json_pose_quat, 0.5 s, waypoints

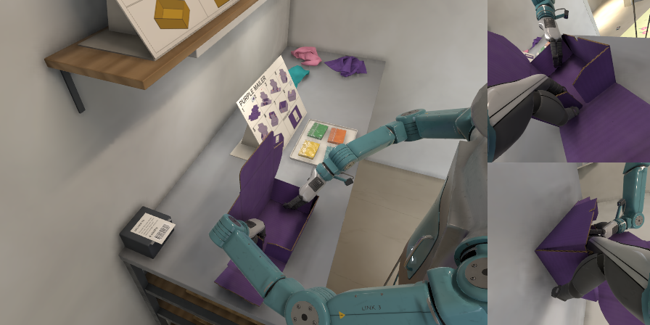R 507 -96 811, 58 -5 -81, 8 100 -1, 57, tips 15 9 125, 21 75 126, 4 86 125. L 537 125 801, -6 -1 -100, 0 100 -1, 0, tips 21 -42 122, 24 -54 124, 4 -54 124. Base. Camera 279 606 1667, 38 -62 -68, -86 -50 -2
{"right": {"position": [0.507, -0.096, 0.811], "rotation": [0.305, 0.039, 0.951, -0.015], "gripper": 0.057, "thumb": [0.015, 0.009, 0.125], "index": [0.021, 0.075, 0.126], "middle": [0.004, 0.086, 0.125]}, "left": {"position": [0.537, 0.125, 0.801], "rotation": [0.031, 0.001, -1.000, 0.007], "gripper": 0.000, "thumb": [0.021, -0.042, 0.122], "index": [0.024, -0.054, 0.124], "middle": [0.004, -0.054, 0.124]}, "base": [0.000, 0.000, 0.000]}

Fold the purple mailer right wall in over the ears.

{"right": {"position": [0.507, -0.103, 0.807], "rotation": [0.304, 0.044, 0.951, -0.024], "gripper": 0.032, "thumb": [0.016, 0.022, 0.124], "index": [0.021, 0.061, 0.124], "middle": [0.004, 0.078, 0.125]}, "left": {"position": [0.530, 0.128, 0.781], "rotation": [0.042, -0.001, -0.999, -0.003], "thumb": [0.019, -0.063, 0.112], "index": [0.020, -0.038, 0.117], "middle": [0.005, -0.047, 0.120]}, "base": [0.000, 0.001, 0.000]}
